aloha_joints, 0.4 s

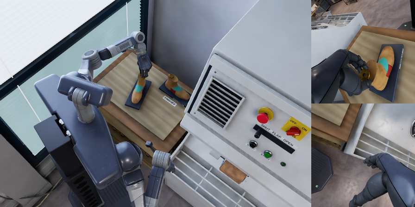R joints 102 69 -83 144 75 -102 38, 223 -271 238, -42 0 -91, 91 0 -42, 96, tips 15 -12 123, 21 106 124, 4 106 125, -13 107 122, -28 104 102. L joints 45 70 -70 47 98 -98 -101, 529 306 169, 1 0 -100, 21 98 0, 23, tips 17 -27 124, 25 -65 126, 5 -65 125, -10 -43 56, -22 -42 51. Torso joints 584. Base. Camera -112 -570 1666, 33 38 -86, 81 -59 6
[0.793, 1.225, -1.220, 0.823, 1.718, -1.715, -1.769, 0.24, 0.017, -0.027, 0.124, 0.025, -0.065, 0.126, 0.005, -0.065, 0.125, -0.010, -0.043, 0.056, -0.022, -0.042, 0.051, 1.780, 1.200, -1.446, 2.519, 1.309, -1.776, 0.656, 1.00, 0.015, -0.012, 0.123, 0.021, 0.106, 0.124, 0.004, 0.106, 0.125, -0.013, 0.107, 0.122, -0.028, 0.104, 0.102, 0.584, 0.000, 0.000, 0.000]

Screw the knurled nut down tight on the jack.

[0.912, 1.163, -1.207, 1.001, 1.676, -1.571, -1.474, 0.33, 0.017, -0.022, 0.124, 0.024, -0.070, 0.126, 0.005, -0.070, 0.125, -0.010, -0.043, 0.055, -0.022, -0.042, 0.051, 1.779, 1.200, -1.446, 2.519, 1.309, -1.776, 0.657, 1.00, 0.015, -0.012, 0.123, 0.021, 0.106, 0.124, 0.004, 0.106, 0.125, -0.013, 0.107, 0.122, -0.028, 0.104, 0.102, 0.584, 0.000, 0.000, 0.000]
